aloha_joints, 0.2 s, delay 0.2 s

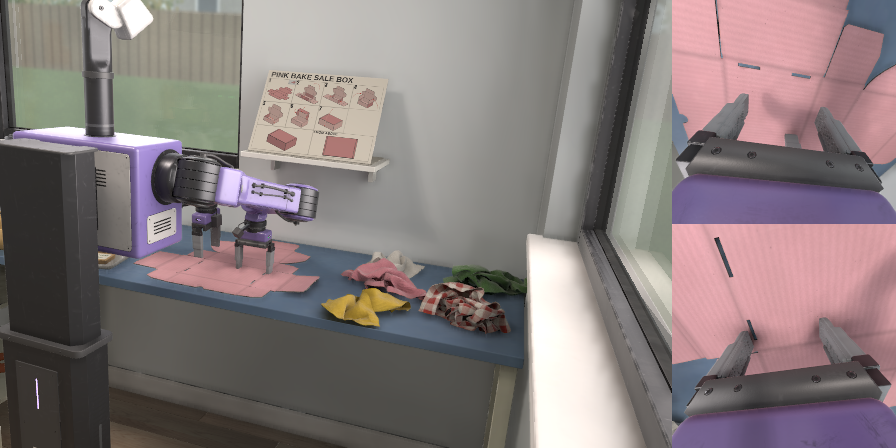R joints 73 35 89 84 -75 -93 77, 540 -151 15, 1 0 -100, -3 100 0, 93. L joints 73 16 94 86 -77 -105 15, 498 -7 64, 8 0 -100, 100 3 8, 94. Torso joints 757. Base. Camera -1034 -937 629, 92 31 -25, 33 -94 7
[1.276, 0.276, 1.636, 1.506, -1.346, -1.829, 0.267, 1.00, 1.279, 0.608, 1.546, 1.474, -1.316, -1.619, 1.349, 0.99, 0.757, 0.000, 0.000, 0.000]

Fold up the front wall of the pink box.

[1.365, 0.298, 1.630, 1.708, -1.204, -1.935, 0.491, 1.00, 1.257, 0.598, 1.538, 1.453, -1.335, -1.597, 1.328, 1.00, 0.756, 0.000, 0.000, 0.000]
